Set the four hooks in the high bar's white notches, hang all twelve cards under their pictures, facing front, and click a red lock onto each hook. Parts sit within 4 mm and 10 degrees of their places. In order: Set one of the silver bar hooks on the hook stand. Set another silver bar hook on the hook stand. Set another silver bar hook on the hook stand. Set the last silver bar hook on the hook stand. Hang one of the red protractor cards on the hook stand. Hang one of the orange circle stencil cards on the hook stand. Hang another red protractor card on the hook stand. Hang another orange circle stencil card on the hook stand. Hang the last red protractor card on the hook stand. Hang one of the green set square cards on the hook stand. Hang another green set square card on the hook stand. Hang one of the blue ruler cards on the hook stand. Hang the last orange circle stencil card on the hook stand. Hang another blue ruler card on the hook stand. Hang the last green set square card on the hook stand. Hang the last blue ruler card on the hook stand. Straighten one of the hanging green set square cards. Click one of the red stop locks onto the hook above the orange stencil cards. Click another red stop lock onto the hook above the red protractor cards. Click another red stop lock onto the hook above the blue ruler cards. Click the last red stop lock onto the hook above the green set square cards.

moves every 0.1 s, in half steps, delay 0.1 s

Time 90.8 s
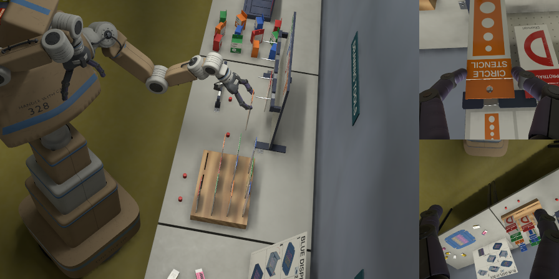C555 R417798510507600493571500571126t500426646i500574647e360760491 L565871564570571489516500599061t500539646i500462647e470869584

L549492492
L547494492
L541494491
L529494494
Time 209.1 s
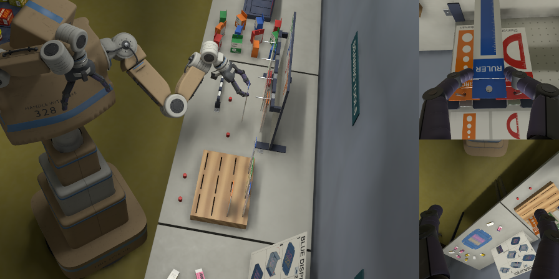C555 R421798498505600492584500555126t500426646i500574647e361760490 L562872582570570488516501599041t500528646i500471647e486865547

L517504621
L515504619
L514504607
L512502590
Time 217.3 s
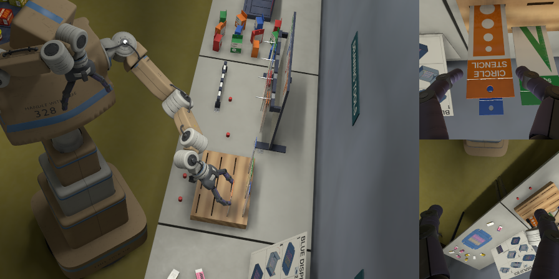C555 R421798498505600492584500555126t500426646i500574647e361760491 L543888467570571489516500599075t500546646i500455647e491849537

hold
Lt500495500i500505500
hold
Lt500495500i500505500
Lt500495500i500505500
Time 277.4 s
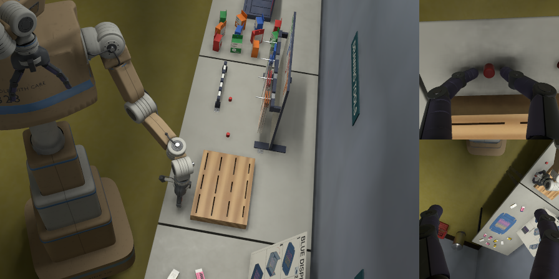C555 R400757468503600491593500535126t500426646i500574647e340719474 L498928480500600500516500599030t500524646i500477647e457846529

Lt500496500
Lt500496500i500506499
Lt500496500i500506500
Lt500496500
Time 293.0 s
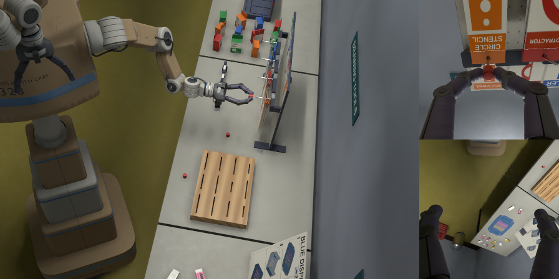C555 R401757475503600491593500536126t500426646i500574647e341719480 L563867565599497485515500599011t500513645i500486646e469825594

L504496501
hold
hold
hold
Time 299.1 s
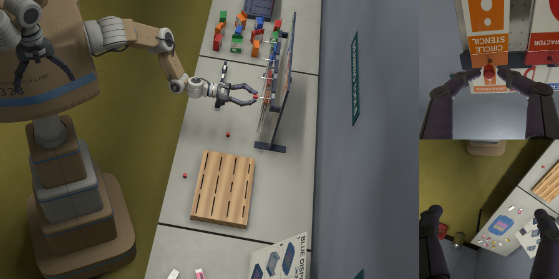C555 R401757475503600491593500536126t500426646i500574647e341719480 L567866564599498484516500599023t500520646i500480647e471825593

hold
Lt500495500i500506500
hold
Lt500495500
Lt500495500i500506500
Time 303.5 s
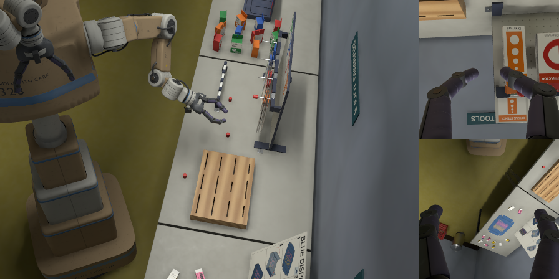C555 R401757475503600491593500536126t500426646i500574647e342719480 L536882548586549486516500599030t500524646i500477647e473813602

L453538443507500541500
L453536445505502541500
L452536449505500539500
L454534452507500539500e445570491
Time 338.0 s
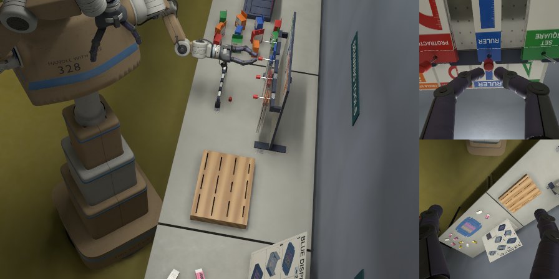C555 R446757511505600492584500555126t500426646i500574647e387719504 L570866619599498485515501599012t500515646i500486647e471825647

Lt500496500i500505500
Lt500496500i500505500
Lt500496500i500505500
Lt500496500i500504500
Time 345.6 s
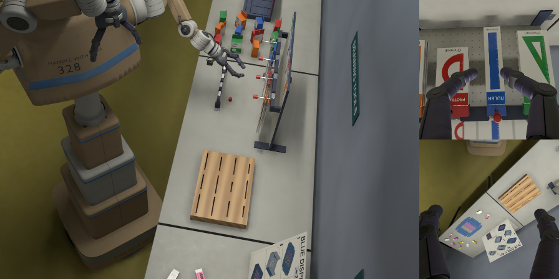C555 R446757511505600492584500555126t500426646i500574647e387719504 L559887617578561488515500599031t500524646i500476646e474808658

L484538496507500541500e537492497
L484538496506500543500e540504489
L484538496506500543500e541518481
L484538496506500543500e546526474
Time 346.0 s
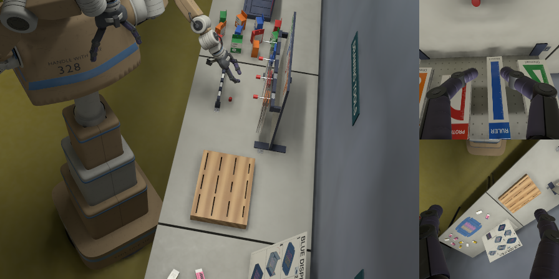C555 R446757511505600492584500555126t500426646i500574647e387719504 L556896617558581491515500599031t500524646i500476646e478807657

L482538496507500541500e551534464
L485540494506502543500e562532458
L485542492506502543500
L489540489506502543500
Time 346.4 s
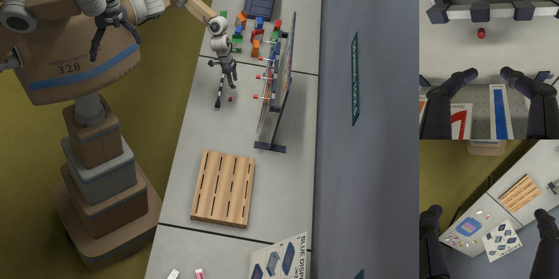C555 R446757511505600492584500555126t500426646i500574647e387719504 L553905616532594494516501599031t500524646i500476646e488813651

L492538485508500543500
L496532485507500537500
L497522490506500529500
L497512496504500519500
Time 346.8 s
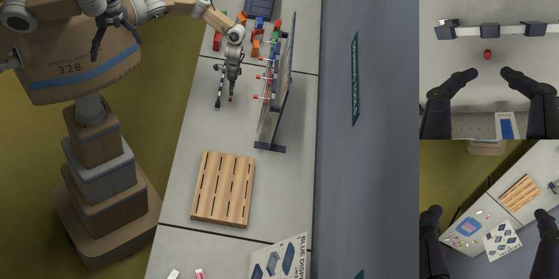C555 R446757511505600492584500555126t500426646i500574647e387719504 L552913613505600499516500599031t500524646i500476646e504816638

hold
hold
hold
L496496499
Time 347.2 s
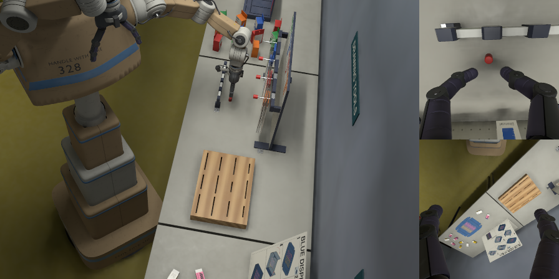C555 R446757511505600492584500555126t500426646i500574647e386719504 L551914613500600500516500599031t500524646i500476646e509817633

L496502498
L496510499
L496522501
L496536501
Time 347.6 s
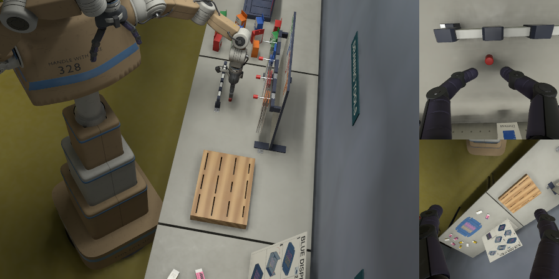C555 R446757511505600492584500555126t500426646i500574647e386719504 L551916613500600500516500599031t500524646i500476646e509818632

L496544501
L498542500
L498534500
L498522500
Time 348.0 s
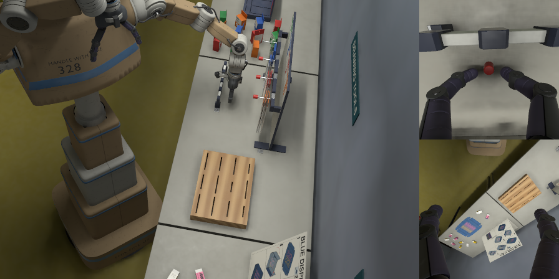C555 R446757511505600492584500555126t500426646i500574647e386719504 L551925613499600500516500599031t500524646i500476646e510822627

L496510501
L496500501
hold
hold
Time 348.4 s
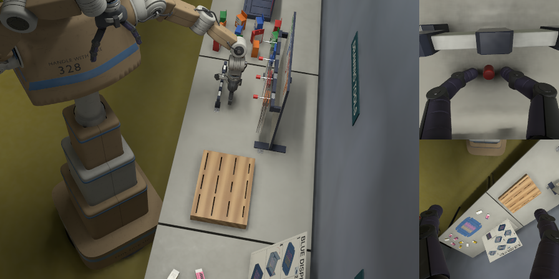C555 R446757511505600492584500555126t500426646i500574647e386719504 L551928613500600500516500599031t500524646i500476646e510824624

hold
Lt500496500i500505500
hold
Lt500496500
Lt500496500i500505500
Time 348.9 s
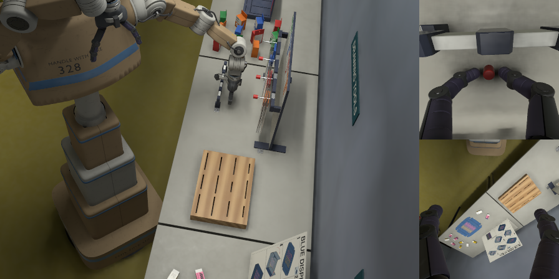C555 R446757511505600492584500555126t500426646i500574647e386719504 L551928613500600500516500599024t500520646i500480647e510824624

Lt500496500i500505500
Lt500496500i500505500
Lt500496500i500505500
Lt500496500i500505500
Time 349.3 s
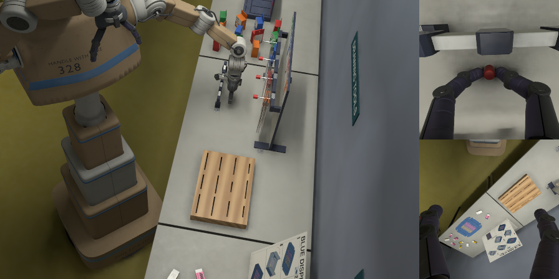C555 R446757511505600492584500555126t500426646i500574647e386719504 L551928613500600500516500599015t500516646i500485647e510824624

Lt500499500i500502499
Lt500497498i500507497
Lt500493497i500512495
Lt500492497i500512495
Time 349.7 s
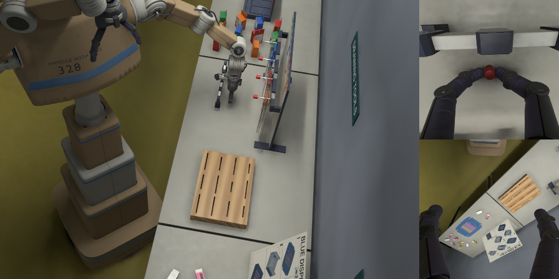C555 R446757511505600492584500555126t500426646i500574647e386719504 L551928613500600500516500599012t500516646i500486646e510824624

Lt500492497i500512495
Lt500492497
hold
hold
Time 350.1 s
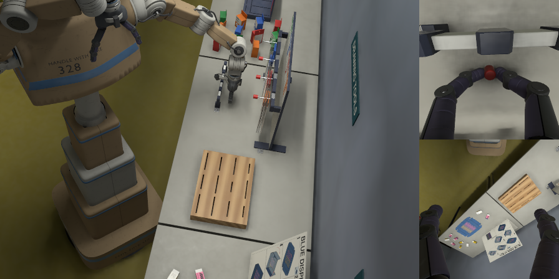C555 R446757511505600492584500555126t500426646i500574647e386719504 L551928613500600500516500599011t500515646i500487646e510824624

hold
hold
L496496501
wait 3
L496484501
L496470501500500498500
L499452508499500492500
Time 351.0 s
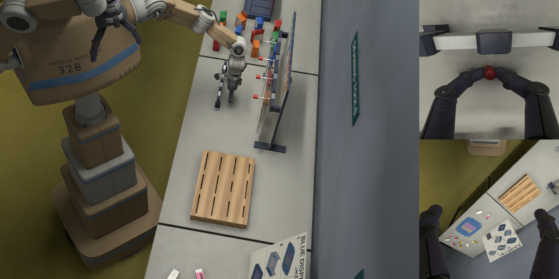C555 R446757511505600492584500555126t500426646i500574647e386719504 L551927613500600500516500599011t500515646i500488646e510824625

L500444512496500485500
L501440520495500475500
L503444525494500467500
L504448529493500461500
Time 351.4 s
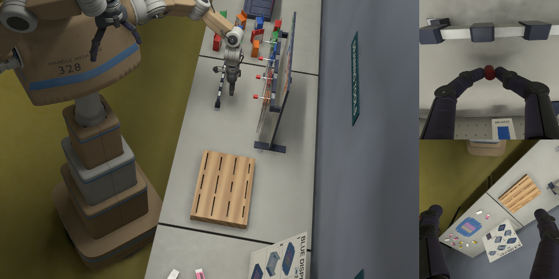C555 R446757511505600492584500555126t500426646i500574647e386719504 L552916616513599498516500599011t500515646i500488646e504817638

L508448531491500459500
L508448533492500457500
L510448532494500457500e402502540
L510448534494500457500e388524524
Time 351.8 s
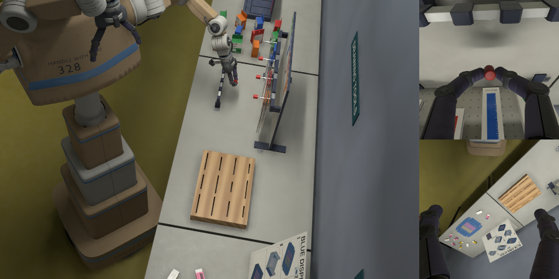C555 R446757511505600492584500555126t500426646i500574647e387719504 L555906622540591493516500599011t500515646i500488646e490811651

L510450534493500459500e386536505
L508450533493500459500e390540492
L508450533494500457500e398544479
L508454533494500457500e411546468
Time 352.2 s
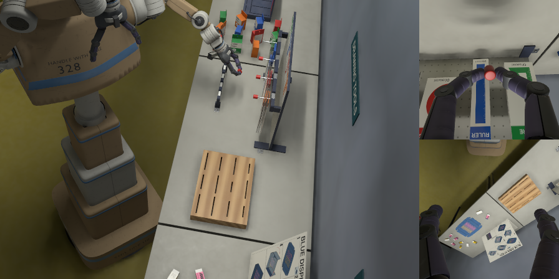C555 R446757511505600492584500555126t500426646i500574647e387719504 L558895628564576489516500599011t500515646i500488646e467816654

L508452533494498457500e426540466
L508454531494498457500
L510452530494500457500
L510452532494500457500
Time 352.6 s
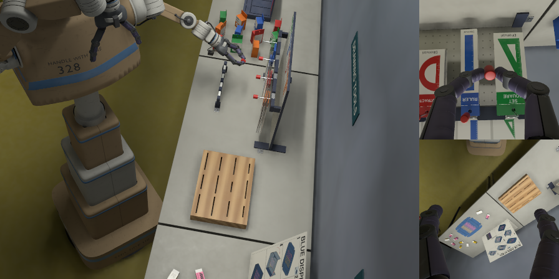C555 R446757511505600492584500555126t500426646i500574647e387719504 L561885635583554487516500599011t500515646i500488646e452823648

L510452532493500459500
L510452530493500459500t500491496i500510496
L510452530493500459500
L510452530493500459500
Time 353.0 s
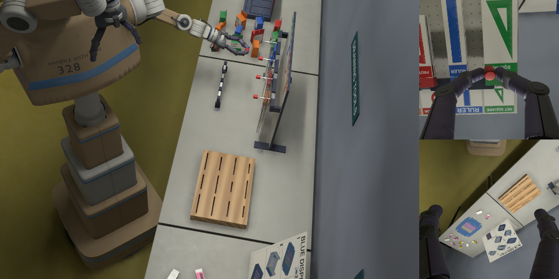C555 R446757512505600492584500555126t500426646i500574647e387719504 L564875641595527484516500599011t500515645i500487646e448826645

L511456528493500461500
L509464521494500469500
L504474513497500479500
L501484506498498488500
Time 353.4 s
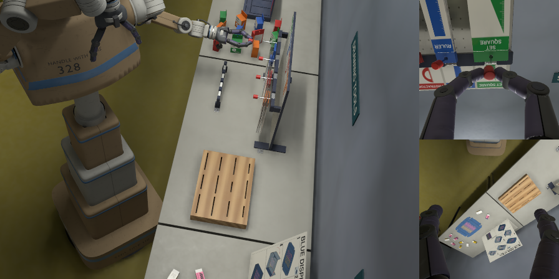C555 R446757511505600492584500555126t500426646i500574647e387719504 L566867646599504484516500599011t500514645i500487646e450831641

hold
hold
hold
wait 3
L498498498
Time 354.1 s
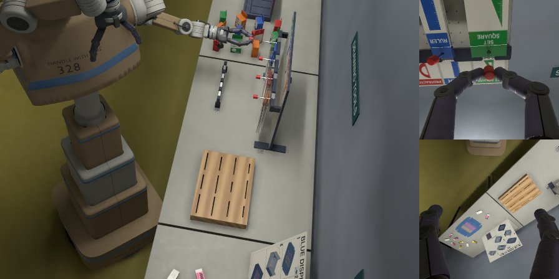C555 R446757511505600492584500555126t500426646i500574647e387719504 L567866647599500485515500599011t500514645i500487646e451832640

hold
hold
hold
L504498499
L512498498500498498500
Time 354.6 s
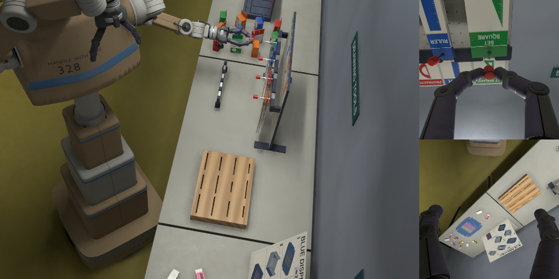C555 R446757511505600492584500555126t500426646i500574647e387719504 L567866646599500485515500599011t500514645i500487646e451832640

L523500495501498496500
L531500494499496496500
L533498492
L531498492498498498500
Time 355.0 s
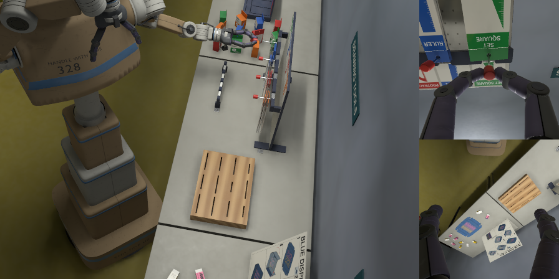C555 R446757511505600492584500555126t500426646i500574647e387719504 L572867646599497486514501599011t500514645i500487646e456834638

L525496495500498498500
L516496498
L510496497
L504498499
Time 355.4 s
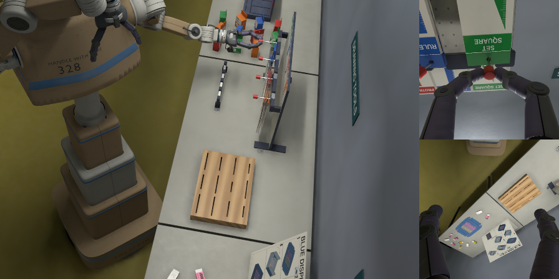C555 R446757511505600492584500555126t500426646i500574647e387719504 L578867645599496487513500599011t500514645i500487646e461836637

L500498500
hold
hold
L500496498t500487495i500519492
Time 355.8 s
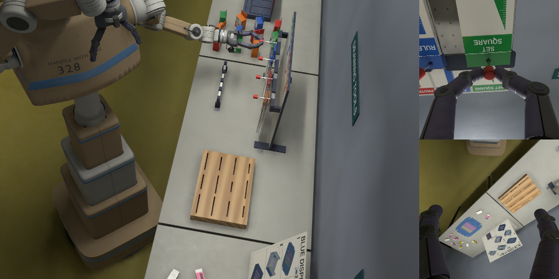C555 R446757511505600492584500555126t500426646i500574647e387719504 L578867645599497487513500599011t500514645i500487646e462836637

L504496499t500480491i500528486
L504496497t500480490i500529485
L504496497t500485493i500522490
Lt500495498i500508497
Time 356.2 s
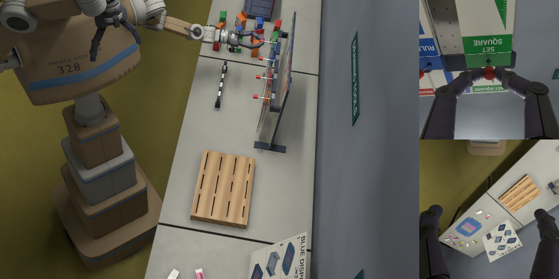C555 R446757511505600492584500555126t500426646i500574647e387719504 L579867644599497488513500599009t500514645i500488646e463836637

L500498498t500502500i500499500
Lt500504500i500497500
Li500497500
hold
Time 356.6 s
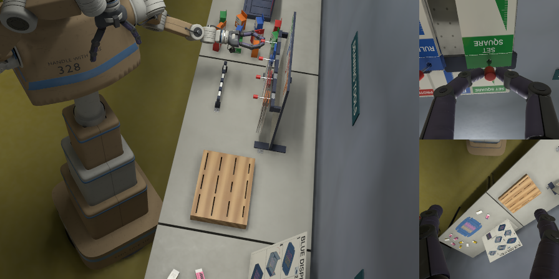C555 R446757511505600492584500555126t500426646i500574647e387719504 L580867644599497487513500599015t500517645i500486646e463836636

L496494501i500497500
L486494502500502500500i500497500
L475496505500504500500t500501501
L471496506500504500500
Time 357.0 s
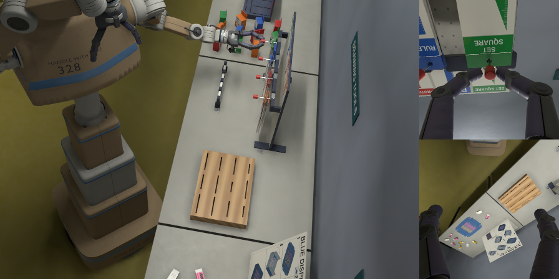C555 R446757511505600492584500555126t500426646i500574647e387719504 L578867644599497486514500599019t500518645i500483646e463836637

L471496506502504502500t500501501
L479496503
hold
hold
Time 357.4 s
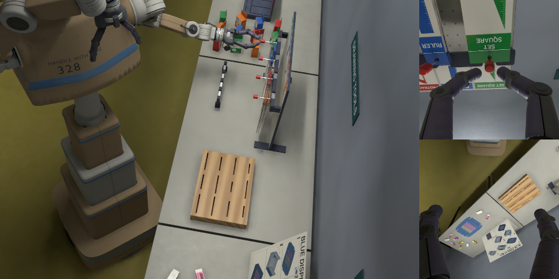C555 R446757511505600492584500555126t500426646i500574647e387719504 L574867645599498484516500599021t500519646i500482646e459834639

Lt500495500i500504501
hold
Lt500494500i500504500
Lt500495500i500506500
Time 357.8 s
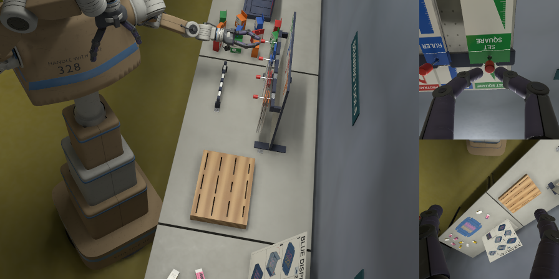C555 R446757511505600492584500555126t500426646i500574647e387719504 L574867645599498484516500599014t500515646i500484647e459834639

Lt500495500i500506500
L498496502t500495500
Lt500495500i500506500
Lt500495500i500506500
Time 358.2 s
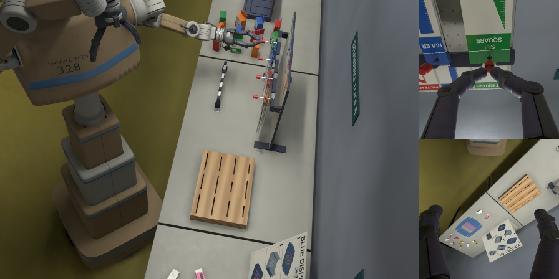C555 R446757511505600492584500555126t500426646i500574647e387719504 L574867645599498484516500599002t500509646i500490647e459834639

Lt500497499i500505498
L500496498t500490495i500515493
L504496499t500488494i500518491
L510496497t500495498i500507497
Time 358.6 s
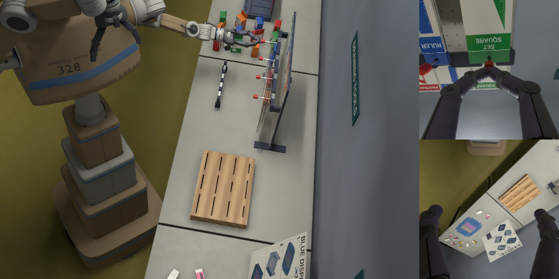C555 R446757511505600492584500555126t500426646i500574647e387719504 L574867645599498484516500599000t500506646i500494646e459834639

L517496496t500496499i500506498
L521496495t500497499i500505498
L527496495t500494497i500509497
L529496494t500492496i500510496
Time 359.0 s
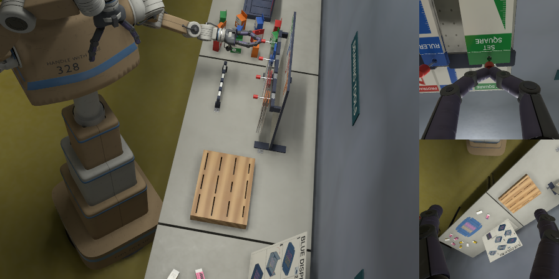C555 R445757512505600492584500555126t500426646i500574647e387719504 L576867645599498484516500599000t500506646i500494645e461834639

L529496494t500491496i500512496
L529496494t500490496i500513496
Lt500489496i500514495
Lt500488495i500515494
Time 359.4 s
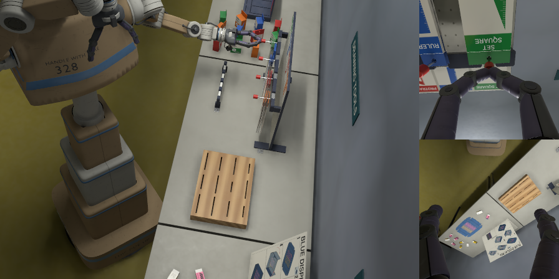C555 R444757512505600492584500555126t500426646i500574647e387720504 L576867645599498484516500599000t500506646i500494645e462835638

Li500517494
Lt500487494i500518493
L521496493t500486494i500519492
L513498496
L504498497t500485492i500521490
L498496498t500485492
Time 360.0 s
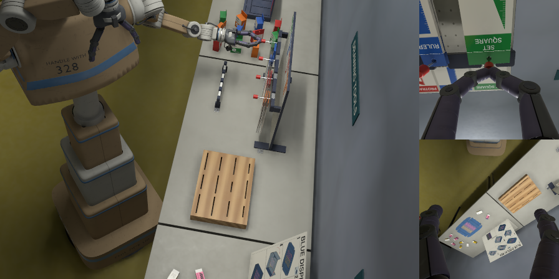C555 R445757512505600492584500555126t500426646i500574647e388720504 L576867645599498484516500599000t500506646i500494645e462835638

L498496498t500492495i500513494
L498496498t500504499i500498499
Lt500513500i500487501
Lt500513501i500486502
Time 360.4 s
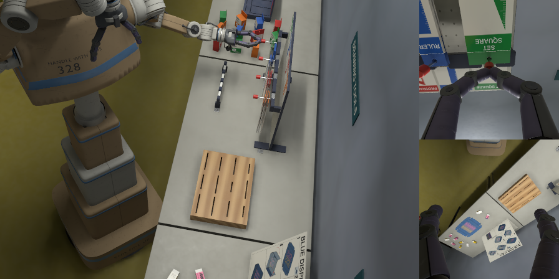C555 R446757512505600492584500554126t500426646i500574647e387719504 L576867645599498484516500599000t500508645i500494645e461834639

Lt500510501i500486502
hold
Li500497500
hold
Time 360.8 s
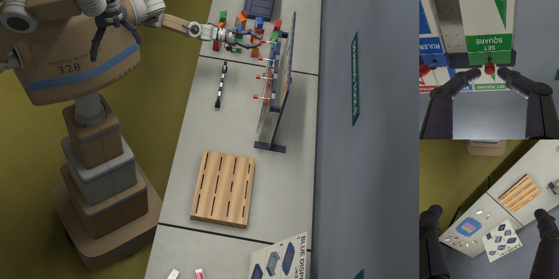C555 R446757511505600492584500555126t500426646i500574647e387719504 L576867645599498484516500599023t500520646i500480647e460834639

L504496499
L512496498
L517496496
L517496496
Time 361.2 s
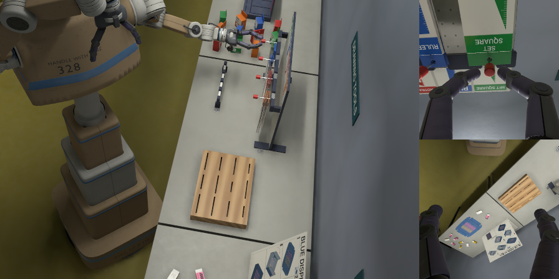C555 R446757511505600492584500555126t500426646i500574647e387719504 L578867645599498484516500599023t500520646i500480646e462834639

L510496497
hold
hold
Lt500495500i500505500
hold
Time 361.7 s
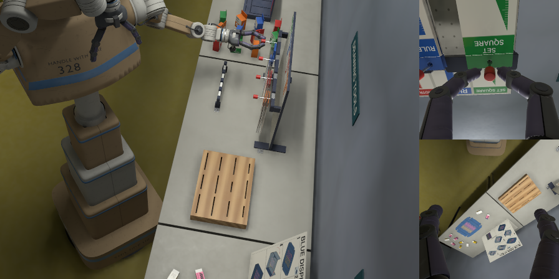C555 R446757511505600492584500555126t500426646i500574647e387719504 L580867644599498484516500599023t500520646i500480646e464835638

Lt500495500
Lt500495500i500505500
Lt500500499i500505500
Lt500501500i500502500
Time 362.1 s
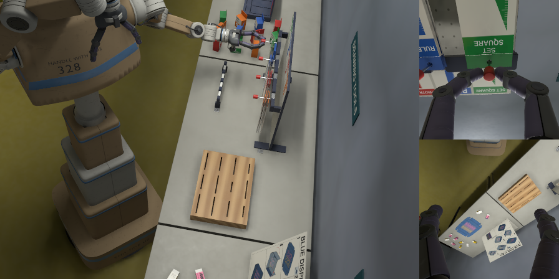C555 R446757511505600492584500555126t500426646i500574647e387719504 L580867644599498484516500599013t500515647i500485647e464835638

Lt500491496i500511495
Lt500482492i500521489
Lt500476489i500529484
L494496501
L490496501
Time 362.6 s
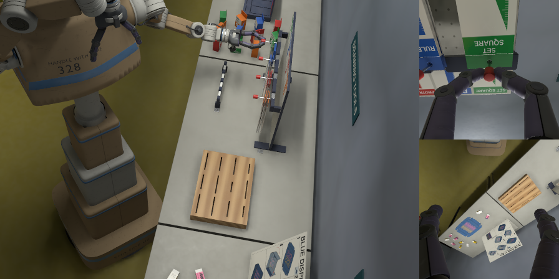C555 R446757511505600492584500555126t500426646i500574647e387719504 L580867644599498484516500599009t500513646i500487646e464835638

L488496500t500480490
L488498502
hold
L488498502
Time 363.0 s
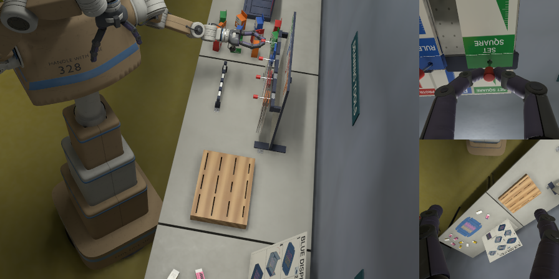C555 R446757511505600492584500555126t500426646i500574647e387719504 L580866644599498484516500599009t500513646i500488646e464835638

hold
hold
Lt500484492i500522489
Lt500494498i500508497
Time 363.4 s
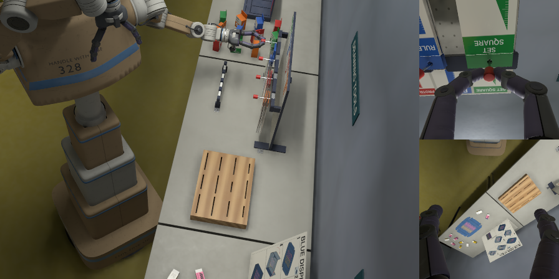C555 R446757511505600492584500555126t500426646i500574647e386719504 L580866644599498484516500599009t500513646i500488646e463835638

Lt500501500i500499500
Lt500503500i500497500
Lt500504499i500495499
Lt500509500i500491500
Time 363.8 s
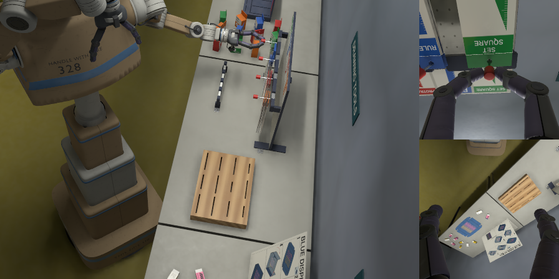C555 R446757511505600492584500555126t500426646i500574647e386719504 L579867645599498484516500599014t500516646i500485646e463835638

hold
Lt500505500i500495501
hold
hold
